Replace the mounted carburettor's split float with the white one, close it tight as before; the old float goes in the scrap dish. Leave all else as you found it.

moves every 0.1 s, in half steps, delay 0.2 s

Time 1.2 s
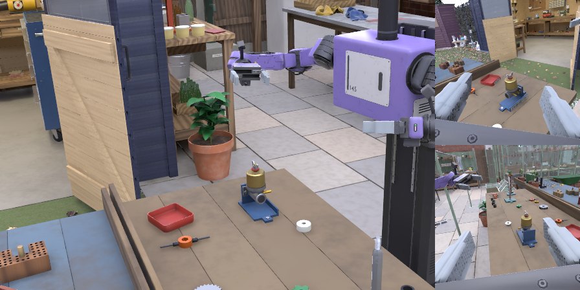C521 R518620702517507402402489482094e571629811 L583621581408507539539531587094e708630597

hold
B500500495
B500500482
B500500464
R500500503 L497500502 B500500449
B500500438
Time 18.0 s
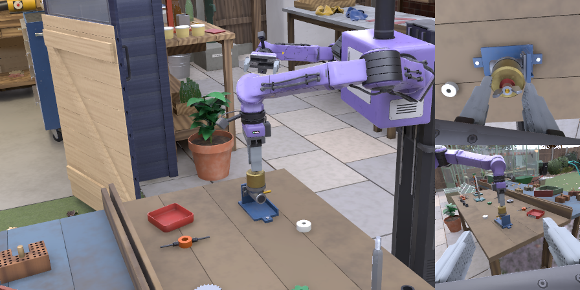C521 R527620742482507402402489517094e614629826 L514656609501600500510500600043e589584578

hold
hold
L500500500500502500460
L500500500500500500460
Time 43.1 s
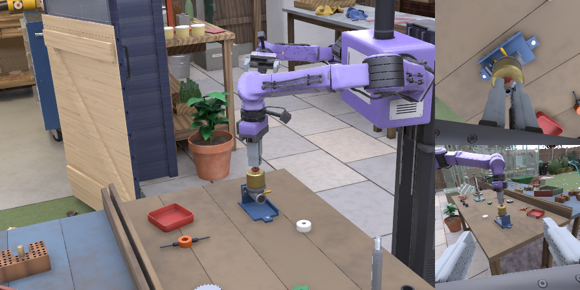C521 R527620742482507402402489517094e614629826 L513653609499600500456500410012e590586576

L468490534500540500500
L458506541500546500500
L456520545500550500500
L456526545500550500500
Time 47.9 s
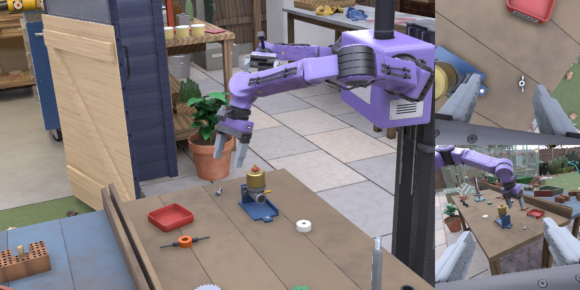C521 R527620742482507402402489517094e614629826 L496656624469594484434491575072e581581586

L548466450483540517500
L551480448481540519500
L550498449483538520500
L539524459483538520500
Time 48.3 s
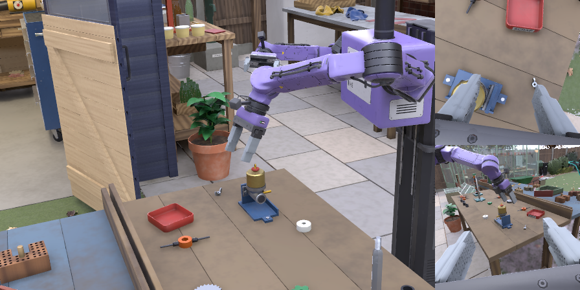C521 R527620742482507402402489517094e614629826 L503649615455588483454493589072e596581575

L527548473483534517500
L515566487488524511500
L506574495494514505500
L502568499
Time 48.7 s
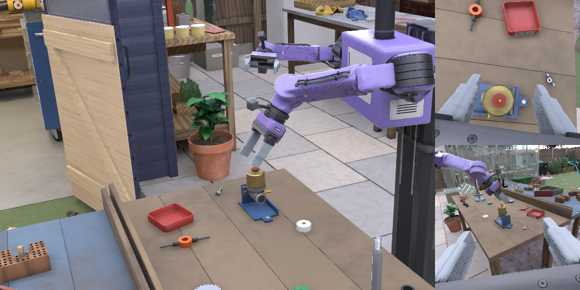C521 R527620742482507402402489517094e614629826 L510653609442580486474499597072e607587568

L500554500
L500534500
hold
hold
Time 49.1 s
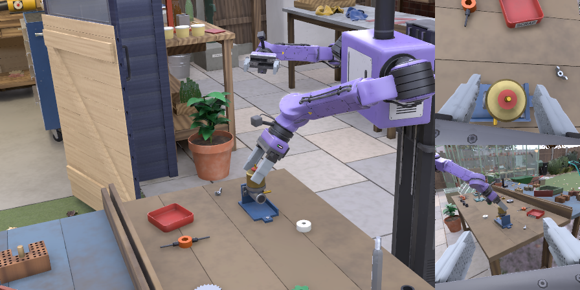C521 R527620742482507402402489517094e614629826 L510664608441579487478500598072e605590568

hold
hold
L502500499500500500460
L502500499500500500460
L500500500500500500460
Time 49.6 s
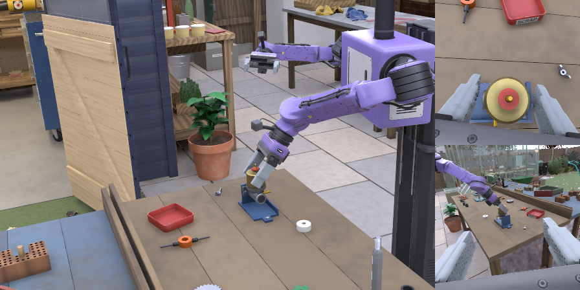C521 R527620742482507402402489517094e614629826 L510665608441579487478500598072e604591568

L500500500500500500490
L500500500500500500490
L500500500500500500490
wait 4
L500482500
L500466500
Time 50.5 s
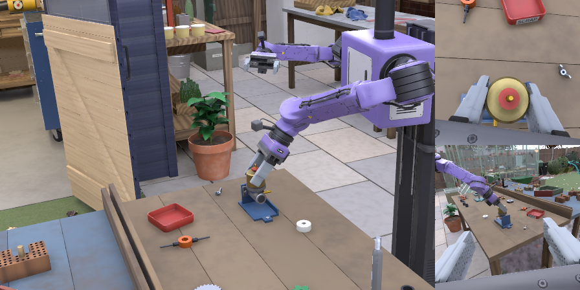C521 R527620742482507402402489517094e614629826 L510666608441579487478500598051e605591568

L501454502
L501450502
L500450500
L499450498
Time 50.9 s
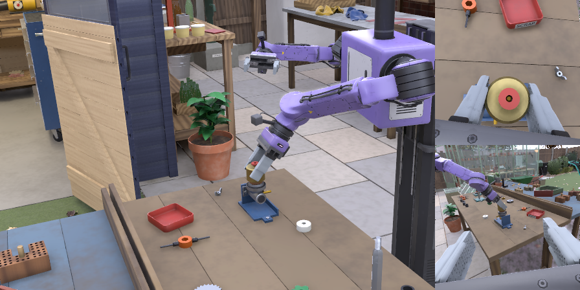C521 R527620742482507402402489517094e614629826 L510659608441579487478500598051e607589568

L500452497500498500500
L502452496500496500500
L501454492500494500500
L502456486500492500500
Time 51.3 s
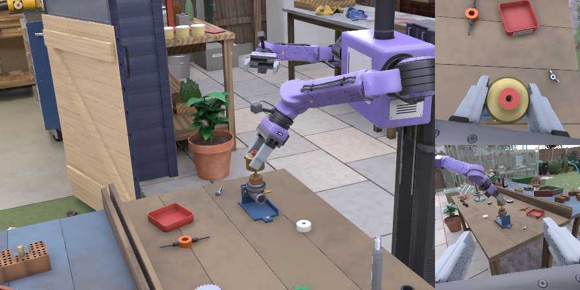C521 R527620742482507402402489517094e614629826 L510651608441579486477500597051e609587568

L502460476
L506466464500492500500
L508478447500492500500
L512490432500490500500
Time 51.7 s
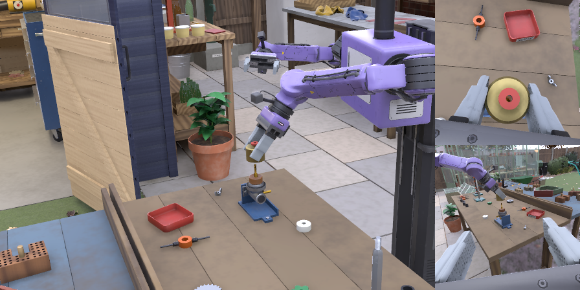C521 R527620742482507402402489517094e614629826 L511644605441579484474500596051e612586567

L513506429500490500500
L511516430500490500500
L511524437498490501500
L509528444498490501500
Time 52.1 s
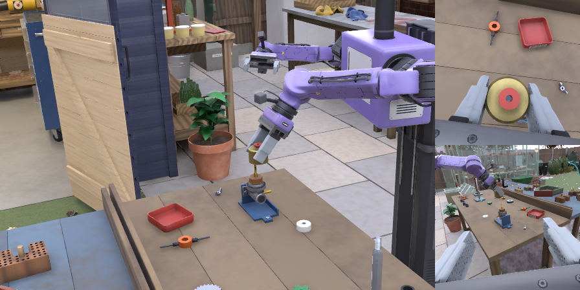C521 R527620742482507402402489517094e614629826 L513644593442579481468500595051e618591565

L508530450500490500500
L509532454500492500500
L508532457500492500500
L508534460
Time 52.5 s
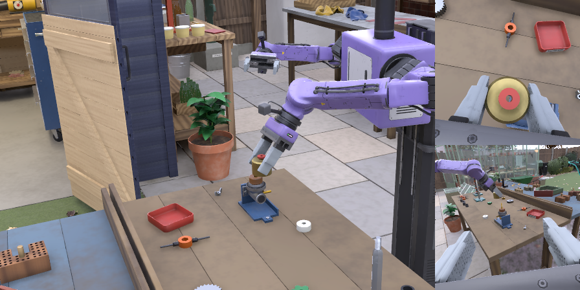C521 R527620742482507402402489517094e614629826 L514649584443579478463500593051e622596563

L506534461500492500500
L506536464
L505536466500492500500
L505536469500492500500
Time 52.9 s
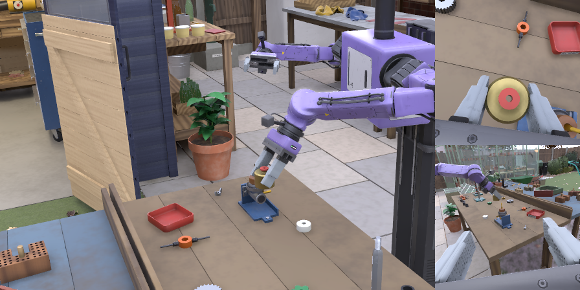C521 R527620742482507402402489517094e614629826 L515655578444579476460500592051e624600563

L505536469
L506538471500494500500
L506538474498494501500
L506540474498494501500
